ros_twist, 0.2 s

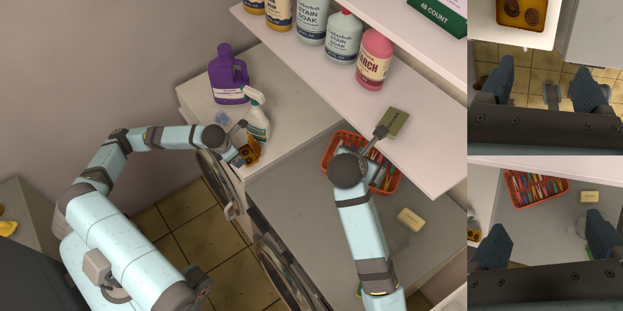R 687 -163 421, 68 13 -72, 19 -98 0, 94. L 567 246 140, 32 -6 -94, -17 -98 0, 72. Camera 172 -400 1275, 29 47 -83, 75 -65 -11

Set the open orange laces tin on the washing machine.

right_twist: {linear: {x: 0.000, y: 0.000, z: 0.000}, angular: {x: 0.00, y: 0.00, z: 0.00}}
right_gripper: {position: 0.094}
left_twist: {linear: {x: -0.008, y: -0.001, z: 0.013}, angular: {x: 0.00, y: 0.00, z: 0.00}}
left_gripper: {position: 0.094}
